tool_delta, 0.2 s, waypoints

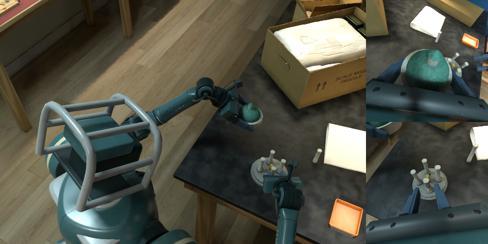R 309 1040 689, 5 61 79, 100 0 -6, 33. L 241 984 901, 80 59 -10, -12 -1 -99, 98. Base. Camera 1141, 0 75 67, 100 0 0

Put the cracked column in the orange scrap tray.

R499500517 L500500499500500500490 B500500500
